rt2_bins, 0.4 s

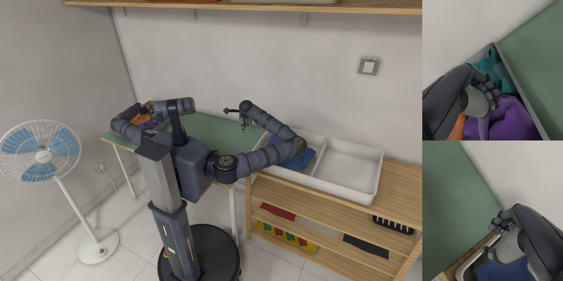R 480 -89 1003, 0 0 -100, 87 49 0, 32, tips 15 24 124, 21 70 125, 4 70 125, -12 71 121, -28 72 109. L 537 659 820, 17 -7 -98, -98 -3 -17, 1, tips 15 -39 123, 23 -55 125, 6 -54 125, -10 -43 56, -22 -42 51. Base. Camera -640 -687 1880, 64 48 -60, 54 -84 -9

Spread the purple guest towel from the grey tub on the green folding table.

0 128 128 128 128 128 128 170 128 128 128 128 128 128 128 128 128 128 128 128 128 128 128 127 128 143 128 128 128 255 128 128 128 128 128 128 128 128 128 128 128 128 128 128 128 128 128 128
